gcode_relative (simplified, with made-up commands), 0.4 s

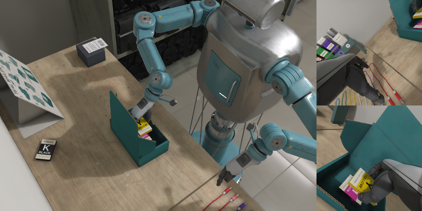R 532 -15 106, 2 0 -100, 100 6 2, 55, tips 15 11 124, 21 81 125, 4 81 125. L 390 382 174, 0 0 -100, -100 0 0, 62, tips 15 6 125, 15 -99 125, 6 -44 74. Base. Camera 916 645 1169, -37 -52 -77, -85 53 5

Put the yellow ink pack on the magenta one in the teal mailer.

T1 G91 G1 X1.4 Y3.2 Z-45.6 A-0.1 B-0.1 C-0.2 S40.1
T2 G91 G1 X0.0 Y0.0 Z0.0 A0.0 B0.0 C0.0 S61.6
